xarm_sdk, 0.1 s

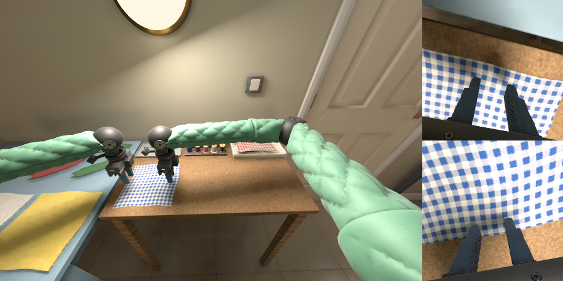R 572 162 37, -1 -1 -100, 100 1 -1, 31. L 573 347 38, 0 0 -100, 100 1 0, 32. Base. Camera 150 1 533, 81 -3 -58, -4 -100 0
right.set_servo_cartesian([572.3, 161.8, 37.0, -179.5, 0.4, 90.5])
right.set_gripper_position(241)
left.set_servo_cartesian([572.6, 346.9, 37.6, 179.9, 0.2, 90.3])
left.set_gripper_position(249)
base.move(0.0, 0.0, 0.0)

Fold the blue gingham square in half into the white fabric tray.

right.set_servo_cartesian([572.1, 161.8, 35.6, -179.5, 0.5, 90.5])
left.set_servo_cartesian([572.4, 346.0, 34.9, 179.9, 0.3, 90.3])
